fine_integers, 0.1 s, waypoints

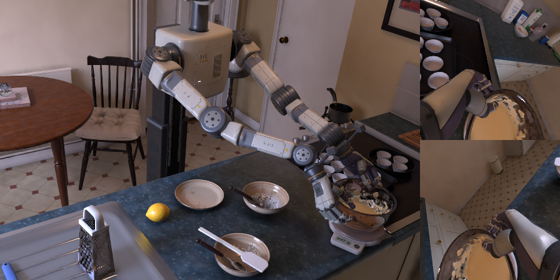R 878 -92 118, 67 56 -49, 42 -83 -38, 28, tips 15 26 124, 21 69 125, 4 68 125, -12 68 122, -28 70 110. L 856 92 118, 78 -39 -49, -22 -90 37, 28, tips 15 -26 124, 21 -70 125, 4 -68 125, -13 -68 122, -28 -69 110. Base. Camera 1329 -1230 950, -60 64 -48, 69 72 8
87775,-9231,11847,-23015,-2902,-11469,2751,1514,2630,12374,2140,6943,12481,353,6820,12493,-1211,6760,12163,-2792,6954,10966,85605,9248,11809,23867,-305,12558,2792,1538,-2599,12407,2120,-7014,12503,442,-6768,12534,-1264,-6840,12193,-2778,-6933,10963,0,0,0

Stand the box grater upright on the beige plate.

87767,-9308,11820,-22893,-2948,-11365,2727,1520,2623,12384,2140,6827,12504,355,6910,12490,-1275,6823,12233,-2788,7062,10961,85599,9283,11810,23867,-307,12555,2799,1546,-2506,12406,2120,-6841,12539,445,-6842,12533,-1261,-6953,12189,-2771,-7022,10955,-8,-34,0
